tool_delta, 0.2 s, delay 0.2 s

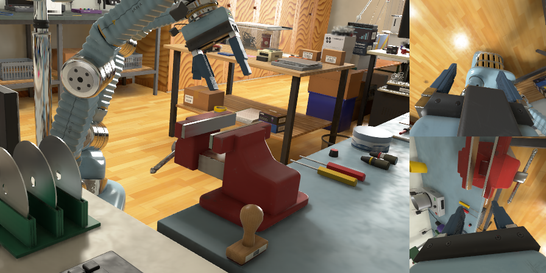R 60 161 860, 45 83 -33, -82 53 22, 62. L -4 279 1515, 0 100 0, 6 0 -100, 94. Camera 350, 3 31 95, 100 -8 0

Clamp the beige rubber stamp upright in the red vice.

R598474530509515455500 L500500500
